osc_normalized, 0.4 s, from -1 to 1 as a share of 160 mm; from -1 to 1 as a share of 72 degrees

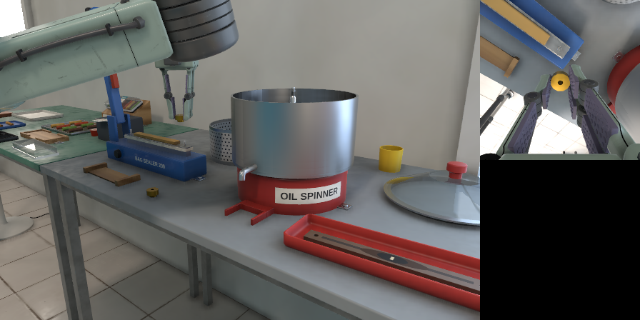R 676 31 923, -1 0 -100, 58 -81 0, 22. Base. Camera 146 -601 1048, 73 63 -29, 65 -76 -2

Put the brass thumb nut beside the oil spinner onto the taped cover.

[0.103, 0.089, 0.028, -0.002, -0.003, 0.053, 0.99, 0.000, 0.000, 0.000]
